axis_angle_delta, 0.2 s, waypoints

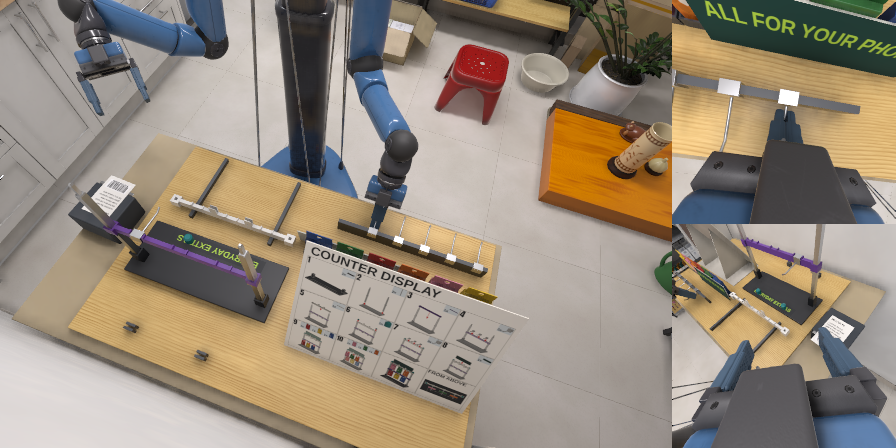R 416 -313 1112, 66 50 -56, 61 -79 0, 94. L 484 324 892, 48 -8 -87, -17 -99 0, 3. Base. Camera 985 257 1763, -48 -4 -88, -18 98 5

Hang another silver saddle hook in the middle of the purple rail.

right position: 0.0 0.0 0.0
left position: 0.0 0.0 1.0; rotation: 0.59 0.18 -0.79 0.3; gripper: 0.0
base: 0.0 0.1 0.0
